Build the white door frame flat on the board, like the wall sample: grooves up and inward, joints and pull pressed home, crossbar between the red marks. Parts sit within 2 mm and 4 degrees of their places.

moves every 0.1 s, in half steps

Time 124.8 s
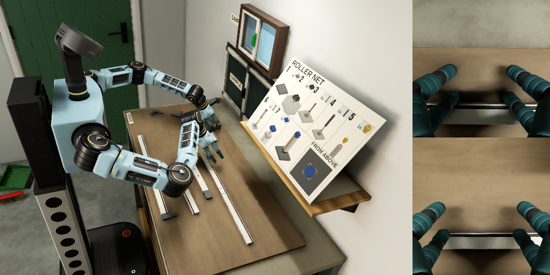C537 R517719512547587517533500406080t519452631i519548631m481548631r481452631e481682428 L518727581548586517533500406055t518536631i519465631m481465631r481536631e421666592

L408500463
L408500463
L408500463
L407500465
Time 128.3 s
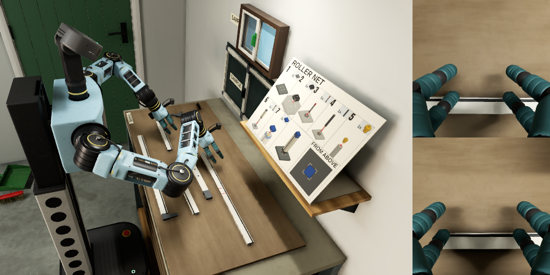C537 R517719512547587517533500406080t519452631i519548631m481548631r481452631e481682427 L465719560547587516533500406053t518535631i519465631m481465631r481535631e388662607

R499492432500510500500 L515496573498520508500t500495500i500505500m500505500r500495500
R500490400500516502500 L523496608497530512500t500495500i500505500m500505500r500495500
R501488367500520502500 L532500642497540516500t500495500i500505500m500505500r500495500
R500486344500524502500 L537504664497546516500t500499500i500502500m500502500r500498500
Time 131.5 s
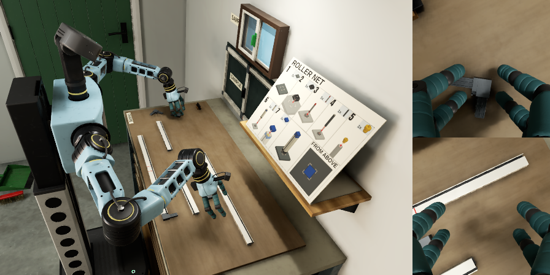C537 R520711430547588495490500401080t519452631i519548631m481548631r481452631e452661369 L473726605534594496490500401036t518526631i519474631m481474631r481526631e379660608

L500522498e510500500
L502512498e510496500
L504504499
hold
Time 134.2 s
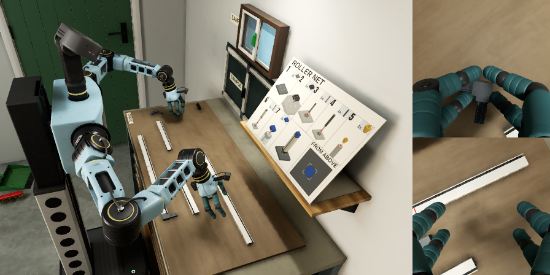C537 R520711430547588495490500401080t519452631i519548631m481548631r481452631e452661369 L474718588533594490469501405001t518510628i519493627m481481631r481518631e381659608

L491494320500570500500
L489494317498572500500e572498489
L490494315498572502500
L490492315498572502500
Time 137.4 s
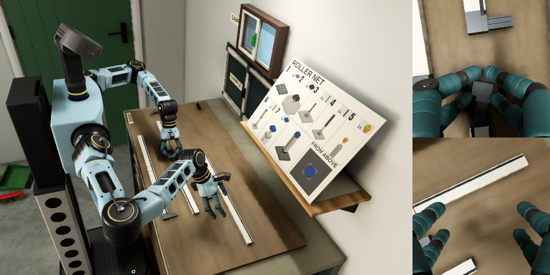C537 R520711430547588495490500401080t519452631i519548631m481548631r481452631e452661369 L469728515508594467403500477001t518510628i519493627m481481631r481518630e420665594

L486502499
L492502500500496500500
L498502502500490500500
L503502507500482500500
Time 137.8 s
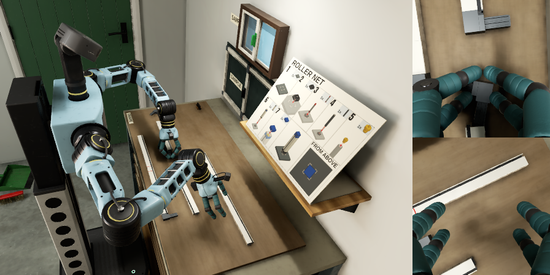C537 R520711430547588495490500401080t519452631i519548631m481548631r481452631e452661369 L469728515509594467403500474001t518510628i519493627m481481631r481518630e419665594

L506502511500474500500
L507502514500470500500
L509502516500470500500
L507502514500474500500
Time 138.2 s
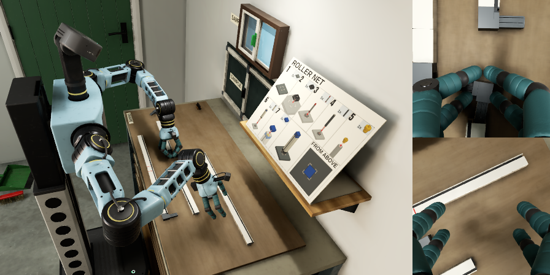C537 R520711430547588495490500401080t519452631i519548631m481548631r481452631e452661369 L470728516514594469408500460001t518510628i519493627m481482631r481518630e418665595

L507502514500478500500
L504502509500484500500
hold
hold
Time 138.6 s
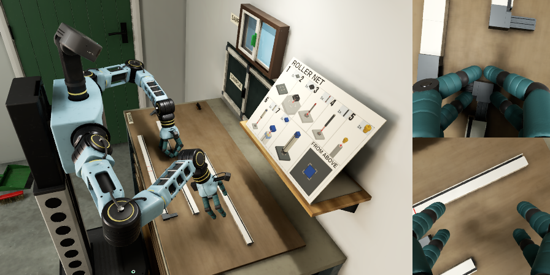C537 R520711430547588495490500401080t519452631i519548631m481548631r481452631e452661369 L471728517516594470412500453001t518510628i519493627m481482630r481519631e417665595

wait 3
L499500504
Lt500503501i500496501m500509497r500491497
Lt500509502i500489503m500500499r500499499
Lt500514503i500484504m500494500r500505500
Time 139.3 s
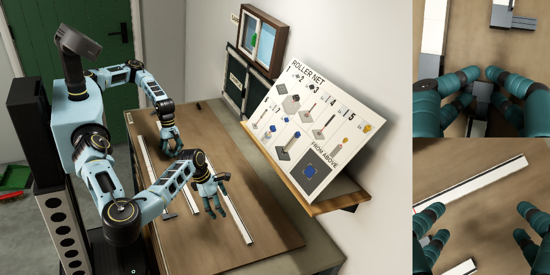C537 R520711430547588495490500401080t519452631i519548631m481548631r481452631e452661369 L471728518516594470412500453008t518513629i519489628m481481630r481519631e417665595

Li500486503m500493500r500506500
Lm500493501r500507501
Li500495501r500506501
L498496500m500496501r500505501
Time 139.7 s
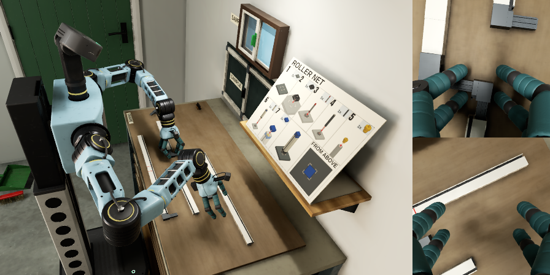C537 R520711430547588495490500401080t519452631i519548631m481548631r481452631e452661369 L471728518516594470412500453032t518524631i519476631m481475631r481524631e417665595

L498488500
L498478500
L498470502m500501500r500499500
L498466502r500498500
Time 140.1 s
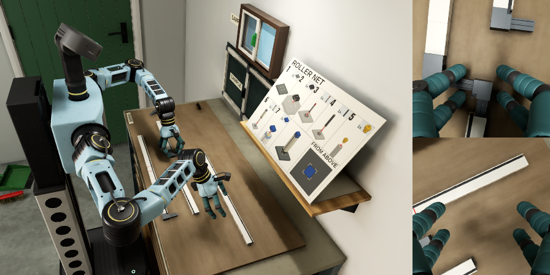C537 R520711430547588495490500401080t519452631i519548631m481548631r481452631e452661369 L471726518516594470412500453033t518524631i519475631m481473631r481527631e417664595

L496474501m500502500e500484502
Lr500498500e502484500
hold
L498498500
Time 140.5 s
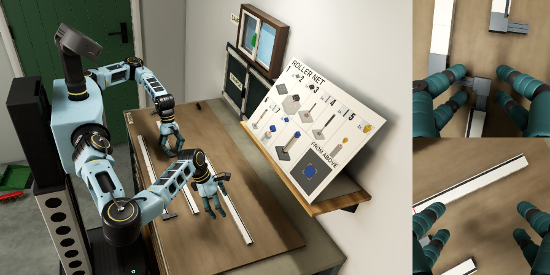C537 R520711430547588495490500401080t519452631i519548631m481548631r481452631e452661369 L471723518516594470412500453033t518524631i519475631m481475631r481525631e417662596

hold
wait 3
L498500502
L497500503
hold
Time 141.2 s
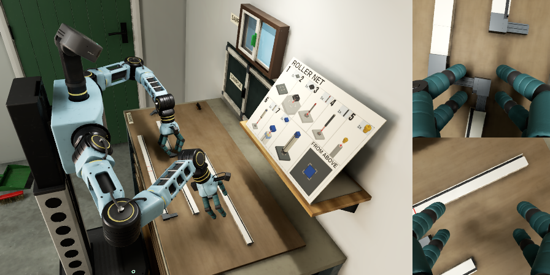C537 R520711430547588495490500401080t519452631i519548631m481548631r481452631e452661369 L471723518516594470412500453033t518524631i519475631m481475631r481525631e417661596

hold
hold
hold
Rt500506500i500495500m500495500r500505500 Lt500495500i500505500m500506500r500495500
hold
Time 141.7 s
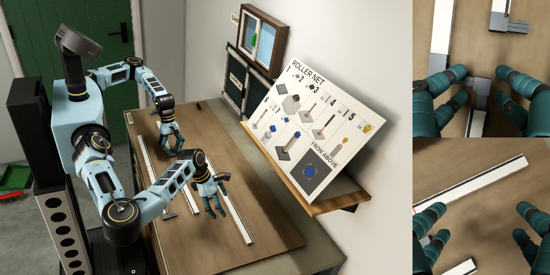C537 R520711430547588495490500401075t519455631i519546631m481546631r481454631e452661369 L471723518516594470412500453029t518522631i519477631m481477631r481523631e417661596

Rt500506500i500495500m500495500r500505500 Lt500495500i500506500m500506500r500494500
Rt500506500i500495500m500495500r500505500 Lt500495500i500506500m500506500r500494500
Rt500505500i500495500m500495500r500505500 Lt500495500i500506500m500506500r500495500
Rt500505500i500495500m500495500r500505500 Lt500495500i500506500m500506500r500495500
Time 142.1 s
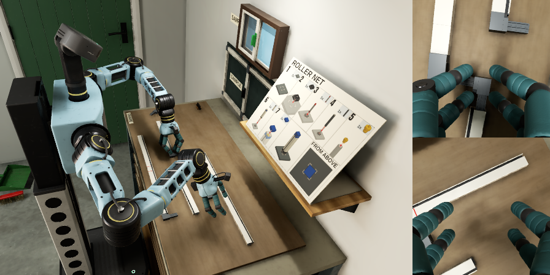C537 R520711430547588495490500401063t519462631i519541631m481540631r481459631e452661369 L471723518516594470412500453016t518516631i519484631m481484631r481517631e417661596

Rt500505500i500495500m500495500r500505500 Lt500495500i500506500m500506500r500495500
Rt500505500i500495500m500495500r500505500 Lt500495500i500506500m500505500r500495500
Rt500505500i500495500m500495500r500505500 Lt500499499i500502499m500502499r500498499
Rt500505500i500495500m500495500r500505500 Lt500496498i500507497m500507497r500493497
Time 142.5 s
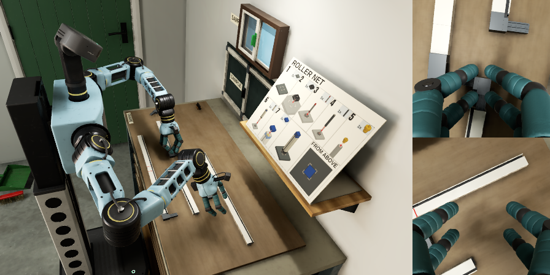C537 R520711430547588495490500401053t519467631i519536631m481536631r481464631e452661369 L471723518516594470412500453006t518511631i519489631m481489631r481512631e417661596

Rt500505500i500495500m500495500r500505500 Lt501500500i500501500m500501500r500499500
Rt500505500i500495500m500495500r500505500 Lt500497500i500505499m500505499r500495499
Rt500505500i500495500m500495500r500505500 Lt500495498i500508497m500507497r500493497
Rt500505500i500495500m500495500r500505500 Lt500493497i500511495m500511495r500489495
